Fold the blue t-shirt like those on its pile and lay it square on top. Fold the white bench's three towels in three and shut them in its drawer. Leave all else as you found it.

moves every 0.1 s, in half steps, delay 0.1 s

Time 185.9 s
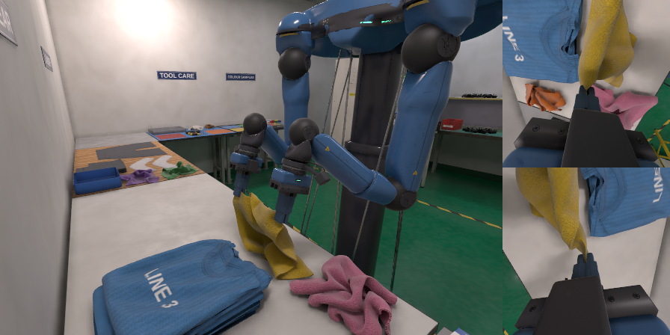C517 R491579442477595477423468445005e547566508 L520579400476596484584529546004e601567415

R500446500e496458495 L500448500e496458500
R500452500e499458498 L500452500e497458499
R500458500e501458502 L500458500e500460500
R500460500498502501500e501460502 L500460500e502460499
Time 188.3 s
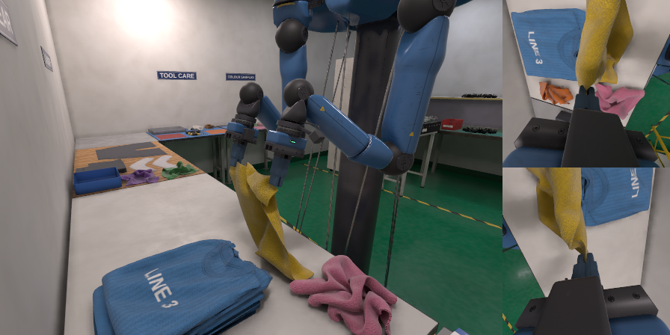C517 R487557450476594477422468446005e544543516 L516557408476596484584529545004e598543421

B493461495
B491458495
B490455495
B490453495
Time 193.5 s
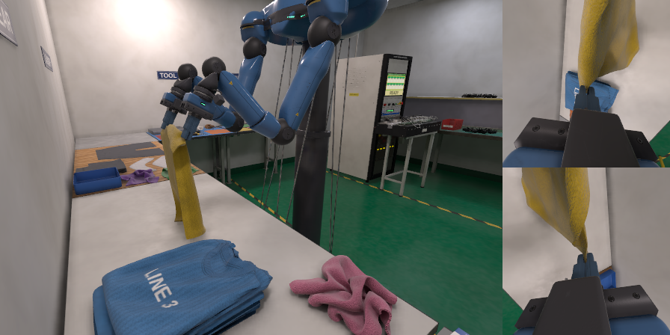C517 R417535498461588474426453452005e480535558 L449535449461588474574547549004e529535484

hold
hold
hold
hold
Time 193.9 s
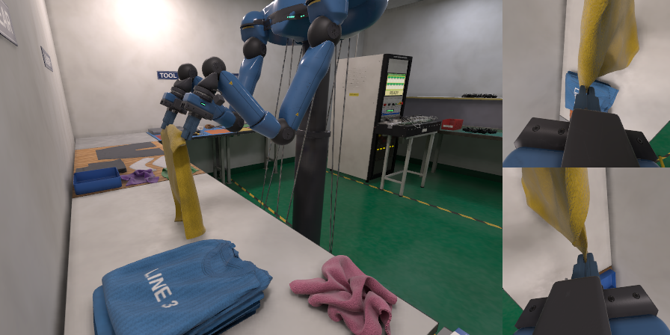C517 R417534498461588474426453452005e480535558 L450535449461588474574547549004e529535484

hold
hold
hold
hold
hold
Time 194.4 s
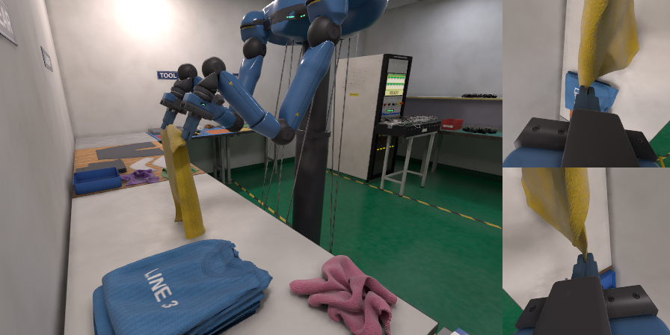C517 R417535498461588474426453452005e480535558 L449535449461588474574547549004e529535484

hold
hold
hold
R472486481497500503500 L472486481499500503500
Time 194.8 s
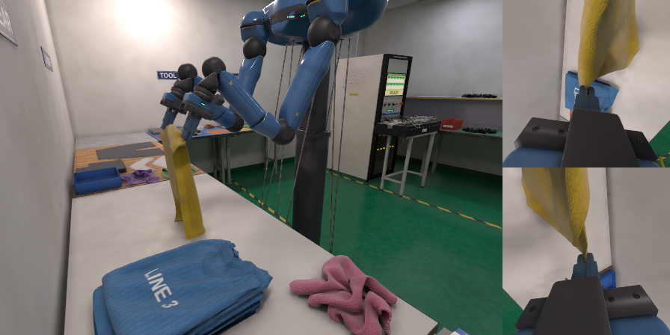C517 R417535498461588474426453452005e480535558 L449535449461588474574547549004e529535484

R443476463496500506500 L444476461496500506500
R434476458498500505500 L435476454496500506500
R437480459496500506500 L437480455496500506500
R441482462494500507500 L443480459496500506500
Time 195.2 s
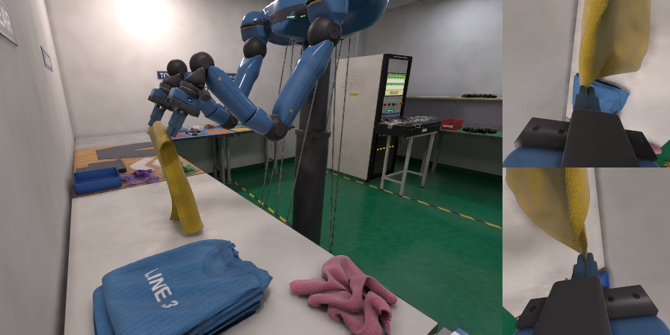C517 R406530490458587473428450452005e473530553 L438530441458587473572550548004e522531480

R445482467497500508500 L449482463496500506500
R450484469497500508500 L453484466494498507500
R453488470495500509500 L455488467494498507500
R455492471494500507500 L457492466496500506500
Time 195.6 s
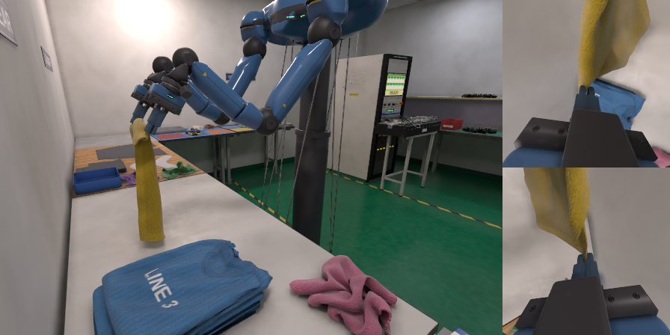C517 R393527483455584470430446454005e466524547 L426527433455584470570554547004e514525476

R456494473496500506500 L458494468496500506500
R459496476496500506500 L461496471496500506500
R463498479496500506500 L467498473496500506500
R468498481497502508500 L471496478495500509500
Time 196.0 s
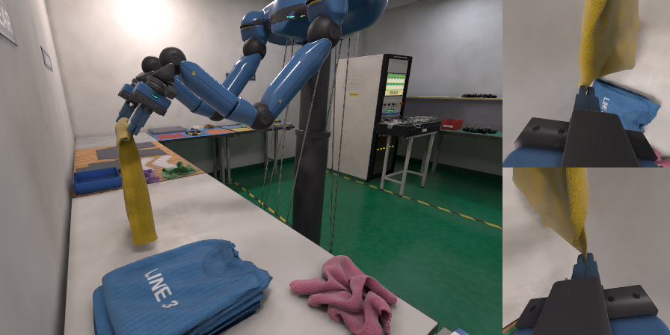C517 R384526477452581467432442455005e462520544 L417526427451581468568558545004e509520473

R471498484495502509500 L474496480
R474502485496500506500 L476502480495500504500
R474508485497500503500 L476508480497500503500
R475514487 L479514481497498503500
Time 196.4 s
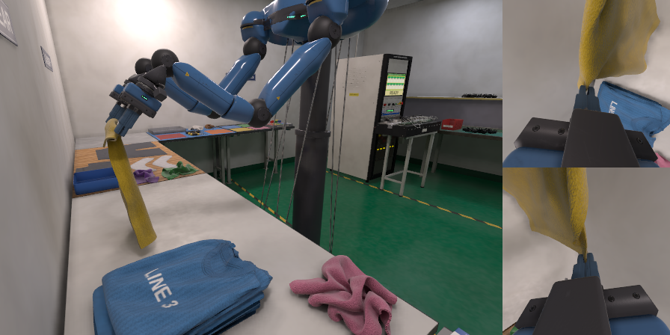C517 R377526473449578466435438457005e459517542 L411527422448579466566562543004e506517471

R477520488500500504500 L482518484497498503500
R483524492498500505500 L486524488497500503500
R492524497 L494524492
R502526506 L504526500
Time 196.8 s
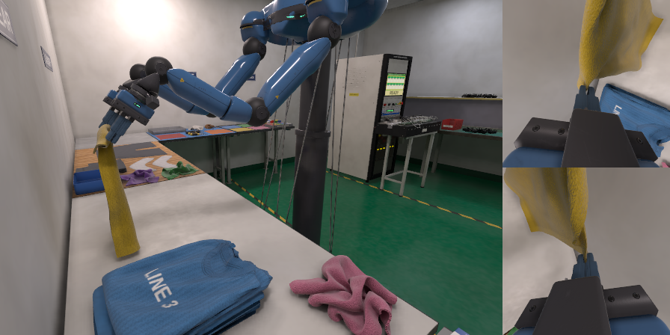C517 R373531470447577464436436457005e458515541 L406531419447577465564564543004e505516470

R512530512502502499500 L514530507502500499500
R523534518503502497500 L526534515503500497500
R532536523503500497500 L535536520502498495500
R538542527503500497500 L541542524
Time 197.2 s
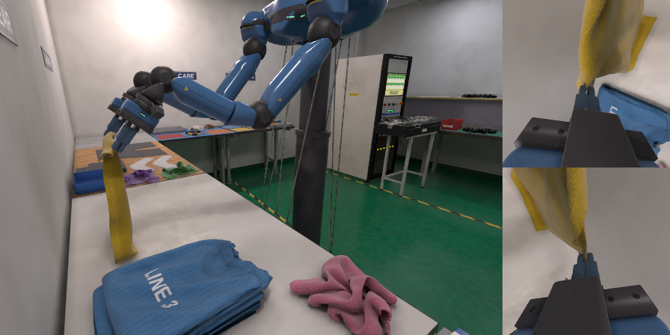C517 R376538472448578465435438457005e460518544 L410538422448578466565562543004e508519472

R543544530 L544544527503500497500
R544544531503500497500 L545544529503500497500
R541546530505500496500 L544544527502500495500
R540548528505502496500 L544548527503500492500
